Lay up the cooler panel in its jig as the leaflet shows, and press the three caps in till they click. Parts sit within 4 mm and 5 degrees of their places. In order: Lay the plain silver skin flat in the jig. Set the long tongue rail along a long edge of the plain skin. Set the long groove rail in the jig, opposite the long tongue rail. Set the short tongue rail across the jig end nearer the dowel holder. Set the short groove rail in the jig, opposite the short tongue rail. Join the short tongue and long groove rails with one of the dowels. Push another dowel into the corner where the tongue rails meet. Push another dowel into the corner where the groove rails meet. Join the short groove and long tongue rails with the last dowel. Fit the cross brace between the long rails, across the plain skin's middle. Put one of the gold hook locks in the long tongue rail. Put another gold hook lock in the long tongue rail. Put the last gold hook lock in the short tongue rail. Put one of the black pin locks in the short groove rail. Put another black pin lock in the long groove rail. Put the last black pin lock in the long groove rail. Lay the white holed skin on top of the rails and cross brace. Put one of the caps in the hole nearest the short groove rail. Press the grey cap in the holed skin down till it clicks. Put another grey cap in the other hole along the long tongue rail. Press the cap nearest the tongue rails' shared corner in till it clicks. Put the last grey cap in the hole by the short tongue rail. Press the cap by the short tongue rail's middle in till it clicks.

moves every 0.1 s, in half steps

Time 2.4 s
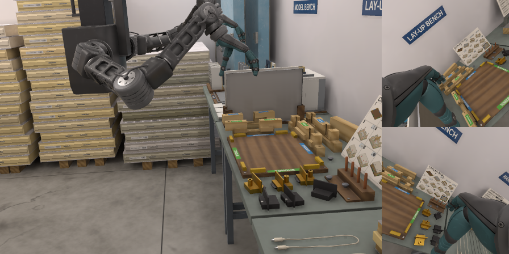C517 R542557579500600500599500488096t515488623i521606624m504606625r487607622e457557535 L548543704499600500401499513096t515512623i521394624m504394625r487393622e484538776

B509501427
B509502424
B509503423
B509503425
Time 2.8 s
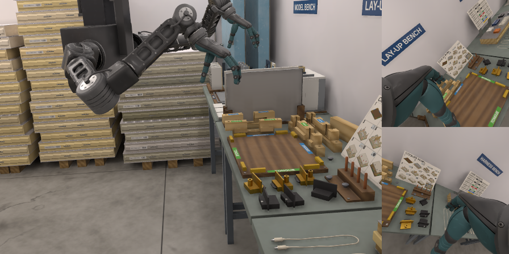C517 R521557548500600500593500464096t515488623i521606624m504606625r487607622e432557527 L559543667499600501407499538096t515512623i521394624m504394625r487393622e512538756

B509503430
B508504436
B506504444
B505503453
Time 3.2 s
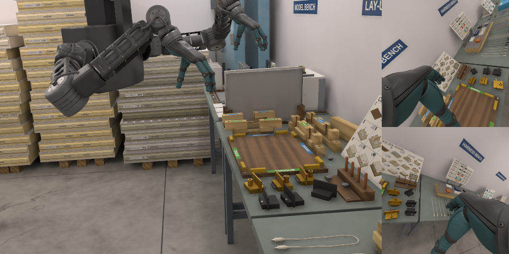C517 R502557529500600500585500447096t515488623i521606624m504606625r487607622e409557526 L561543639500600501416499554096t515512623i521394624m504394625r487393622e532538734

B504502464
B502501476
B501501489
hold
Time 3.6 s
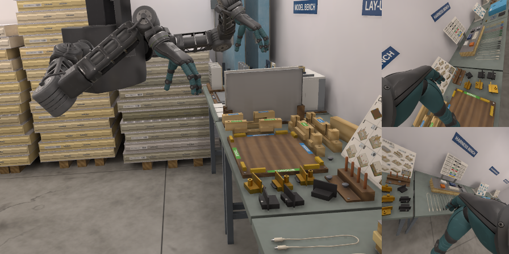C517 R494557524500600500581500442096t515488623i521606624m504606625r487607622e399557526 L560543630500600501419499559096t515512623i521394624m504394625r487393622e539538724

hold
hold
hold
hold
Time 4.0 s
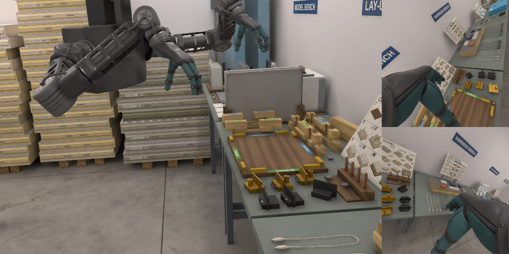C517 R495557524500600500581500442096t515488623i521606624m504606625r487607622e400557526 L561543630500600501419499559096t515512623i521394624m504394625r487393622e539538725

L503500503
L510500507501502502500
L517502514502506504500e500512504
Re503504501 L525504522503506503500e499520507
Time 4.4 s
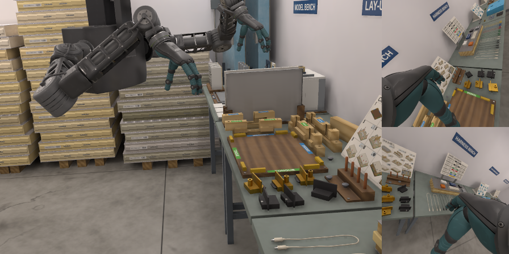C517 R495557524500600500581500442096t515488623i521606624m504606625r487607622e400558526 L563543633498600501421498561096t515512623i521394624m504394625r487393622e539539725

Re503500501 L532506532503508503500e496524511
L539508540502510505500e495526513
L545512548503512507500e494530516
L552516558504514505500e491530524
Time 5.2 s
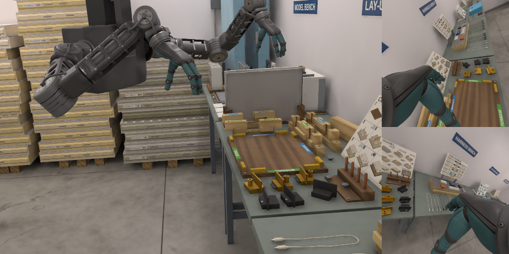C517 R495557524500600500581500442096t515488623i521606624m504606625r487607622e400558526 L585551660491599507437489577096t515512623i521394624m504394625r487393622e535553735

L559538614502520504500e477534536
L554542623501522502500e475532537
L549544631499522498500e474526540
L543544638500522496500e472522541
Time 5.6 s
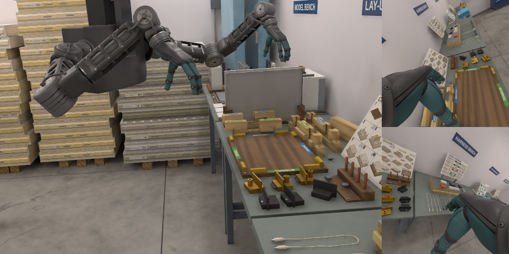C517 R495557524500600500581500442096t515488623i521606624m504606625r487607622e400558526 L597560688492599507450490586096t515512623i521394624m504394625r487393622e529559743

L534542642499522494500e472516541
L526538644499522492500e470512542
L518536641500522489500e469508540
L512532637501522487500e470504537
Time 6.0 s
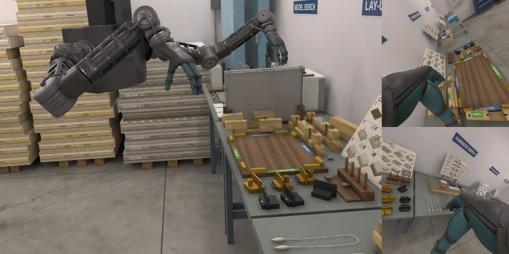C517 R495557524500600500581500442096t515488623i521606624m504606625r487607622e400558526 L602568719500600506465494593096t515512623i521394624m504394625r487393622e523563752

L506526633500522485500e470498537
L501518626499520483500e472494536
L496514615501518482500e475492533
L492510606501518482500e477492528
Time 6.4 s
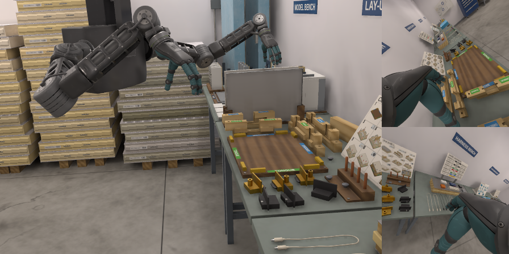C517 R495557524500600500581500442096t515488623i521606624m504606625r487607622e400558526 L603572745513599504478499598096t515512623i521394624m504394625r487393622e516562759

L492506595501518482500e480488524
L491502583503516481500e482488523
L490498572504514483500e481486521
L490498561502512486500e487490515
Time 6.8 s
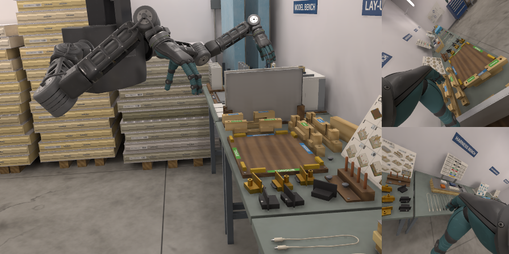C517 R495557524500600500581500442096t515488623i521606624m504606625r487607622e400558526 L601572761525597502489500599096t515512623i521394624m504394625r487393622e512560764

L493496549503510488500e490490511
L495496537502508490500e492492508
L494496527501506493500e494494507
L496498517500504496500e495498502
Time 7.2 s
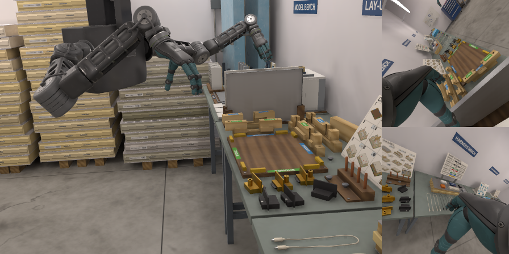C517 R495557524500600500581500442096t515488623i521606624m504606625r487607622e400558526 L600571770533594501495500600096t515512623i521394624m504394625r487393622e511558766

L499500507e496498502
hold
L500500500
hold
hold
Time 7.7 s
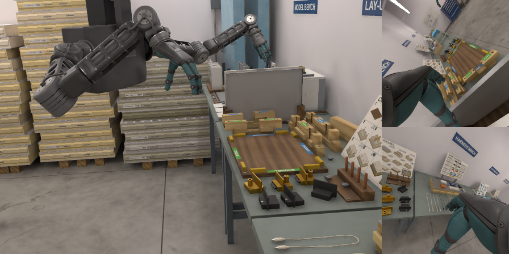C517 R495557524500600500581500442096t515488623i521606624m504606625r487607622e400558526 L600571771534594501496500600096t515512623i521394624m504394625r487393622e510558767

L500518500t500489501i500511501m500512500r500512500
L500534500
L500536500t500486501i500513500m500512500r500511500
L500528500t500488500i500511500m500512500r500512500
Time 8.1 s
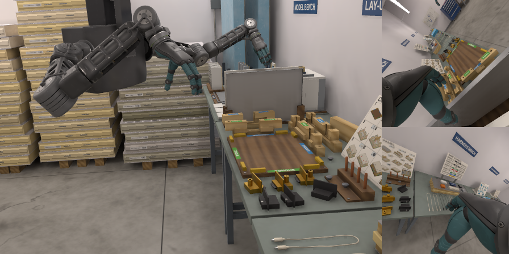C517 R495557524500600500581500442096t515488623i521606624m504606625r487607622e400558526 L600577771534594501496500600076t515499625i521408625m504407625r488406622e510561766

L500520500t500488500i500512500m500512500r500512500
L500514500t500488500i500512500m500512500r500512500
L500506500t500489500i500512500m500512500r500512500
L500502500t500501500i500501500m500501500r500506500
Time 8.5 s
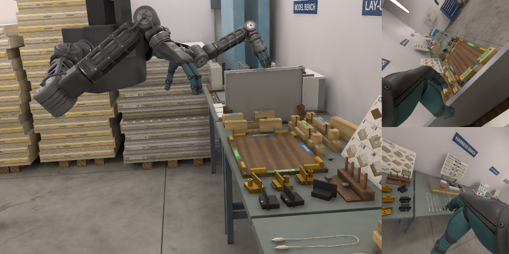C517 R495557524500600500581500442096t515488623i521606624m504606625r487607622e400558526 L600580771534594501496500600046t515484625i521424625m504423625r488422622e509563766

Lt500490498i500506499m500503499r500506500
Lt500498500i500503500m500504500
Lt500496500m500505500
Lt500494500i500503500m500502500
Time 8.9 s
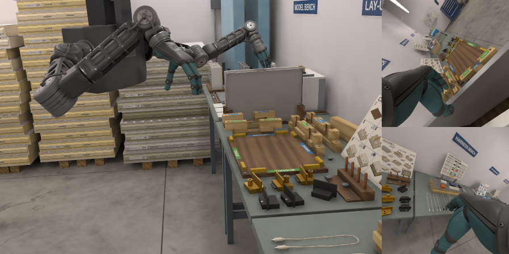C517 R495557524500600500581500442096t515488623i521606624m504606625r487607622e400558526 L600580771534594501496500600040t515481624i521427625m504426625r488426622e509563766

L500502500t500498500i500501500m500501500
L503514501t501490498i500506499m500504499
L503526503t500502500i500499500m500501500
L503536501
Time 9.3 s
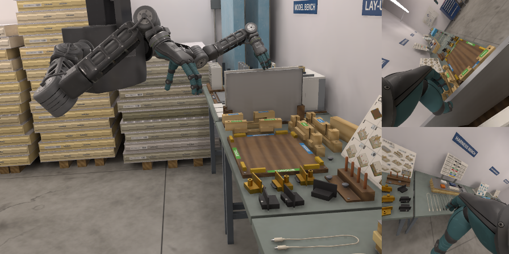C517 R495557524500600500581500442096t515488623i521606624m504606625r487607622e400558526 L601584771534594501496500600032t516476624i521429625m504428625r488426622e509564766

L502542499502502499500
L501544502
L500540504
L500530504
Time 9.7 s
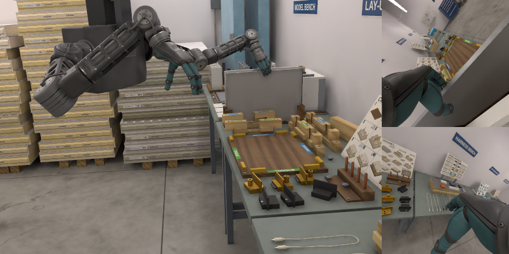C517 R495557524500600500581500442096t515488623i521606624m504606625r487607622e400558526 L601593772534594502497499600037t515479624i521427625m504427625r488426622e508567765

L499520503t500495500i500505500m500505500r500506500
L501510502t500489500i500511500m500511500r500512500
L501506502t500492500i500508500m500508500r500508500
L501504502t501490498i500505499m500502499r500505500
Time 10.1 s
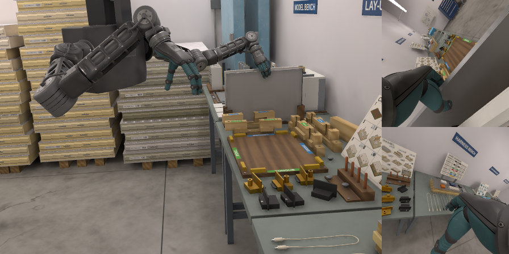C517 R495557524500600500581500442096t515488623i521606624m504606625r487607622e400558526 L601595772534594502497499600020t515471624i521436625m504436625r488436622e508568765

Lt500498500i500503500m500503500r500502500
Lt500499500r500502500
Lt499500501i500503500r500506500
Lt499498501i500504500m500505500
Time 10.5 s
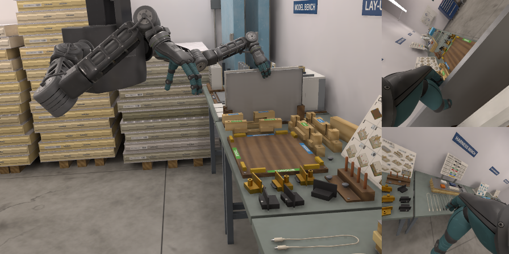C517 R495557524500600500581500442096t515488623i521606624m504606625r487607622e400558526 L601595772534594502497499600014t515468624i521439625m504439625r488440622e508568764

Lt500497500i500504500m500505500r500506500
Lt500496500i500504500m500505500r500506500
Lt500495500i500505500m500505500r500506500
Li500504500m500505500
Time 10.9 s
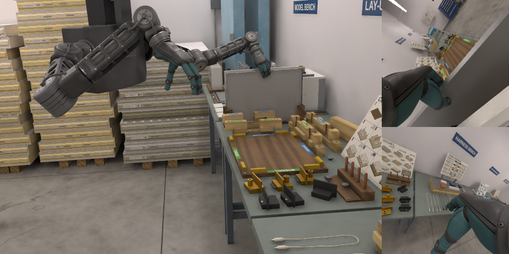C517 R495557524500600500581500442096t515488623i521606624m504606625r487607622e400558526 L601595772534594502497499600003t515463624i521445625m504445625r487447622e508568764

Lt500496500i500505500m500505500r500502499
Lt500495500i500504500r500501499
Lt500497499m500502499r500502499
Lt502481492i499510495m500506496r501503499
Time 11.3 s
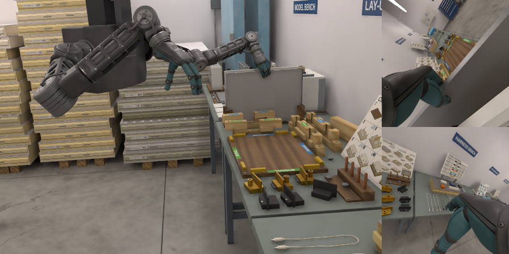C517 R495557524500600500581500442096t515488623i521606624m504606625r487607622e400558526 L601595772534594502497499600000t515461625i521447626m504447626r487448622e508568764

Lt504467482i498518490m501510494r501505498
Lt506461476i498522487m501512493r501506497
Lt506462477
Lm501513493
hold
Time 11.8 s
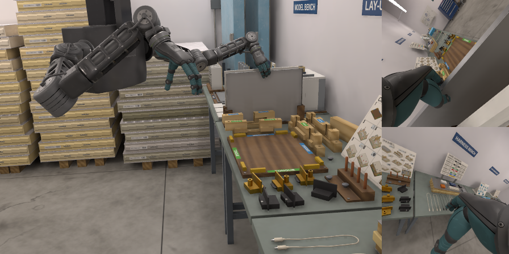C517 R495557524500600500581500442096t515488623i521606624m504606625r487607622e400558526 L601595772534594502497499600000t515459624i521449625m503448625r487448621e508568764

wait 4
L500496500
hold
hold
L501482502500500500500
L501466502500502500500
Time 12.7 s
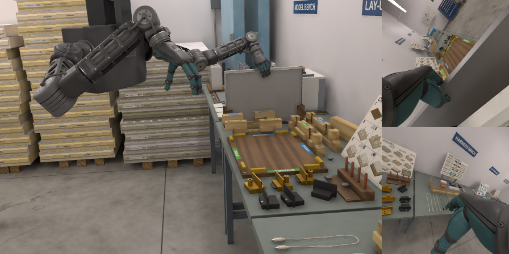C517 R495557524500600500581500442096t515488623i521606624m504606625r487607622e400558526 L601595772534594502498499600000t515459624i521449625m501449625r487448621e508568765

L503446501502506499500
L501432502504508498500
L501424502504508498500
L500426500503508501500
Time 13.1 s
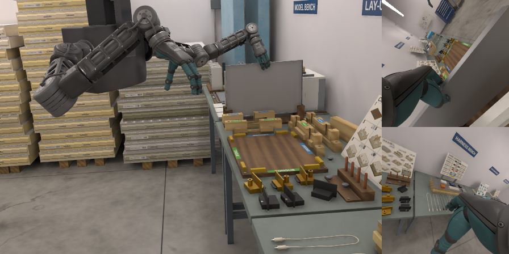C517 R495557524500600500581500442096t515488623i521606624m504606625r487607622e400558526 L601582772534594501503497600000t516459624i521448625m502449625r488450621e511560766

L500426500503510501500
L498430496504508498500t504463477i498523487m503513492r501503499
L495444474499500498500
L490464448495490498500e489536500
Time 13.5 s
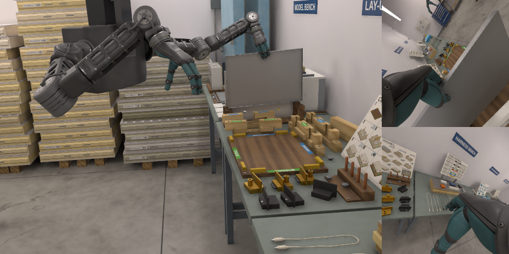C517 R495557524500600500581500442096t515488623i521606624m504606625r487607622e400558526 L600569771535594501508495600000t516459623i521447625m505449625r488450621e512553766

L486482428492480497500t503463478i498524487m499511494e482568495
L481494417489474496500e478588486
L481500412487474495500e479584481
L481500412487474495500
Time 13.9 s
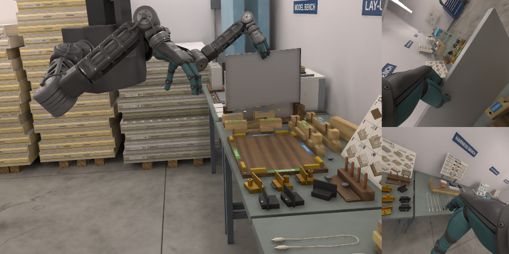C517 R495557524500600500581500442096t515488623i521606624m504606625r487607622e400558526 L596567752537593501491503600000t517459623i521447625m508449625r488451621e508570764

L483498411488474497500
L483500411488474497500
L483500411489474494500
L481500412489474494500
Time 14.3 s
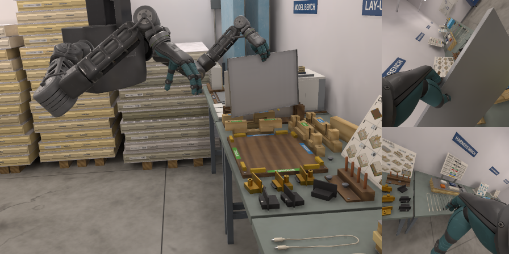C517 R495557524500600500581500442096t515488623i521606624m504606625r487607622e400558526 L593567733540592501471511595000t517459623i521448625m508449625r488450621e503583759

L480498410487474495500
L482498410487474495500
L483500411487474495500
L483500411487472495500
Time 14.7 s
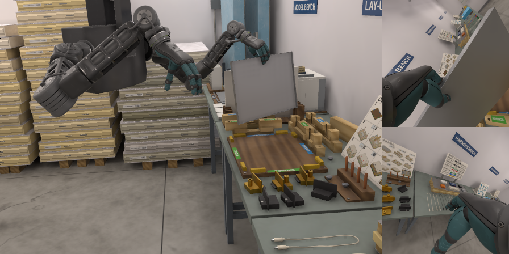C517 R495557524500600500581500442096t515488623i521606624m504606625r487607622e400558526 L588568714543590502453521586000t517459623i521448625m508449625r488450621e500592754

L483500411488470492500
L485500411489468490500
L486502414488466488500
L488502418490466487500
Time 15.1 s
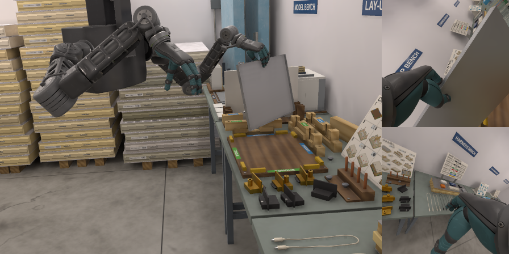C517 R495557524500600500581500442096t515488623i521606624m504606625r487607622e400558526 L585569695548588506435530570000t517459623i521448625m508449625r488450621e498597749

L488502424492466486500
L490500428491464484500e515518459
L492500432491464484500m497512493e518520451
L493502433493466484500e522516446
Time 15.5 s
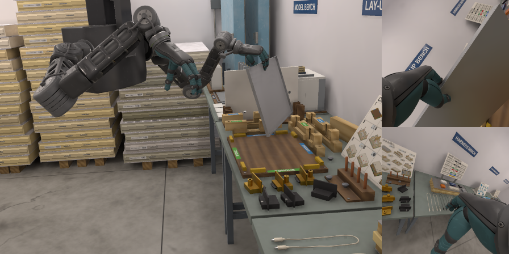C517 R495557524500600500581500442096t515488623i521606624m504606625r487607622e400558526 L583570679554583514423541549000t516459623i521448625m508449625r488449622e502600740

L494502437493466484500
L495502439493464484500
L494504437495464483500
L494510437495466483500
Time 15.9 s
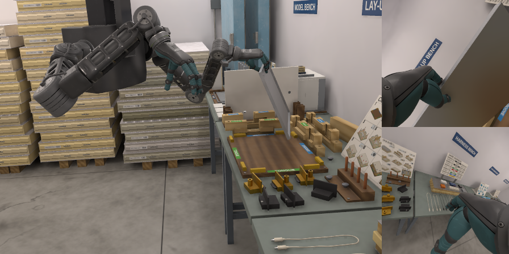C517 R495557524500600500581500442096t515488623i521606624m504606625r487607622e400558526 L582572666557578526418552526000t516459624i521449625m508449625r488448622e507603726

L495520443495468485500
L495532450496472486500i498522488m497513492r500506497
L497542464497480488500
L499546478498488490500
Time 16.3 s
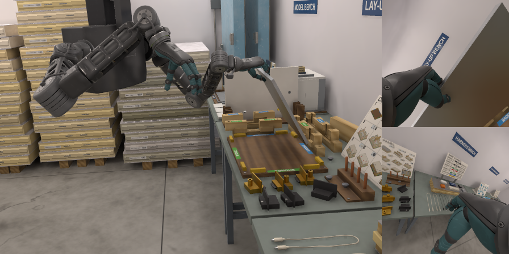C517 R495557524500600500581500442096t515488623i521606624m504606625r487607622e400558526 L580579655558574535420559507000t515459624i521449624m505449625r487448622e507606713

L500548491
L501544497498498496500t505462478m500512493
L499532498
L499518498
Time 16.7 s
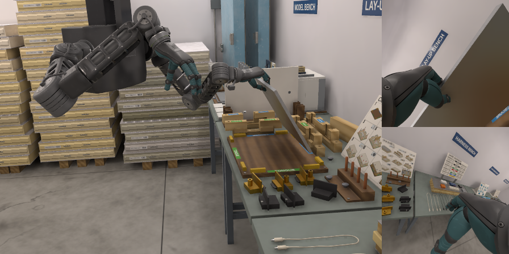C517 R495557524500600500581500442096t515488623i521606624m504606625r487607622e400558526 L580588654558573536421561504000t515460624i520449624m508449625r487448622e503608714

L500510500m498513492
L503504501
L502500499
Lt505461477m502510495
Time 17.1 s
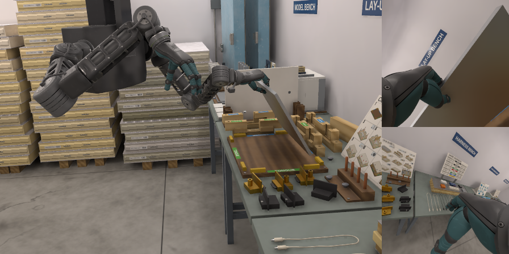C517 R495557524500600500581500442096t515488623i521606624m504606625r487607622e400558526 L580591654558573536421561504000t515460624i520449624m501449625r487449621e502609714

hold
L500496500
hold
L500496500500500496500
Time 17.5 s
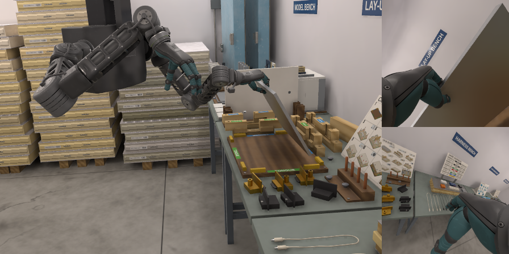C517 R495557524500600500581500442096t515488623i521606624m504606625r487607622e400558526 L580591654558573536421561504000t515460624i520449624m501449625r487448622e502609714

Le505496507
hold
hold
L497508499501500497500
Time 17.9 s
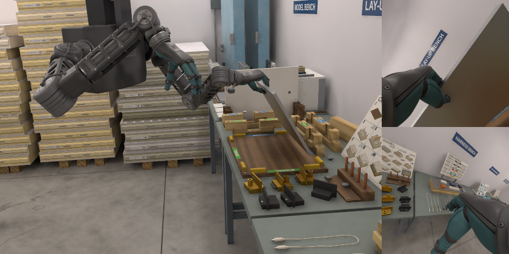C517 R495557524500600500581500442096t515488623i521606624m504606625r487607622e400558526 L580591654559573536421561504000t515460624i520449624m501449625r487448622e502608715

L495520498504498498500
L491530495m504511493
L489536496504498498500
L492536497
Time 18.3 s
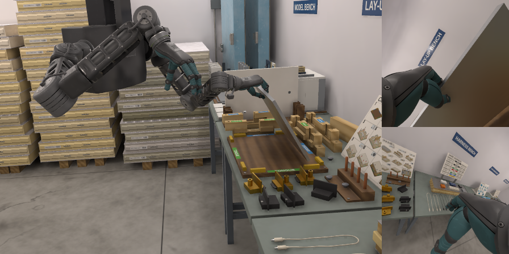C517 R495557524500600500581500442096t515488623i521606624m504606625r487607622e400558526 L579597653558572538421561505000t515460624i520449624m508449625r487448622e500610716

L495530498t504462477i499521489m497513492
L484530498499500492500
L466534497501498487500
L449542498501496482500
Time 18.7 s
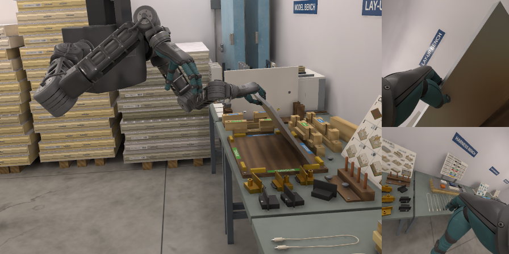C517 R495557524500600500581500442096t515488623i521606624m504606625r487607622e400558526 L575604653561569539424565504000t515459624i520449625m508449625r487449621e496611718

L440548498499496478500e468512521
L438554499498496477500e466510522
L438558499498496477500e463512514
L440562498497496477500e464512507
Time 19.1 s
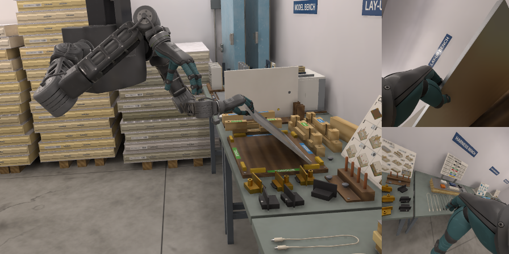C517 R495557524500600500581500442096t515488623i521606624m504606625r487607622e400558526 L562615653571558540436577502000t515459624i520449625m507449625r487449621e488614722

L442566497496496476500e468512501
L446568497496498476500
L453572497497498477500e457514486
L458574499497496477500e447518475
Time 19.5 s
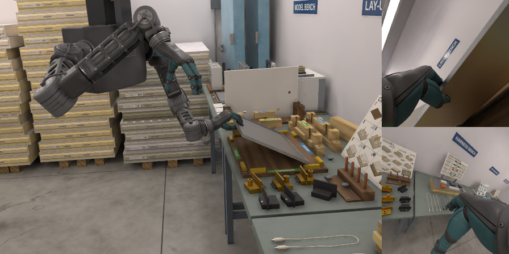C517 R495557524500600500581500442096t515488623i521606624m504606625r487607622e400558526 L550630652580546539451587498000t515460624i520449625m507449624r487450621e480617721

L462578499497496477500e448518466
L467578499497498479500e454514461
L473574499496498480500e473508457
L482566499496498482500t505461477m498514492r501504499e490506457
